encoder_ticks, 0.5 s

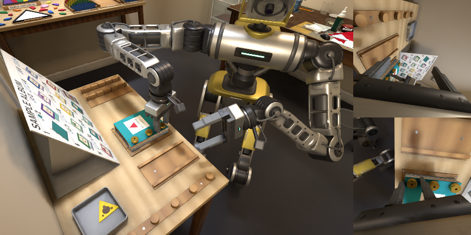R joints 92 68 -92 131 -90 89 167, 327 -244 52, 0 0 -100, 97 -25 0, 40. L joints 39 19 -53 127 25 -57 120, 415 -94 142, 55 -78 -29, 26 -17 95, 110. Torso joints 288. Base. Camera 796 -59 582, -69 -19 -70, -30 95 4
3089,2826,1002,3540,1028,3062,3947,40,2490,2263,1444,3488,2338,1397,3412,110,288,0,0,2048

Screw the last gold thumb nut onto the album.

3206,2833,1041,3554,1160,3143,3935,70,2492,2263,1445,3489,2339,1395,3412,110,287,0,0,2048
